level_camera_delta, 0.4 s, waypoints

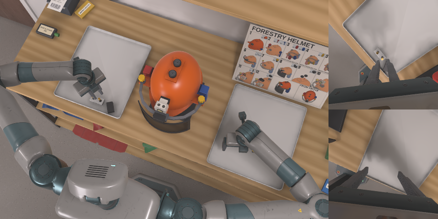R 225 1559 344, 0 100 0, 100 0 -7, 111. L -388 1555 599, 0 100 0, 78 0 62, 24. Base. Camera 1657, -5 95 32, 100 6 0

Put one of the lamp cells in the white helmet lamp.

R500500500 L498551497500501500500 B500500500
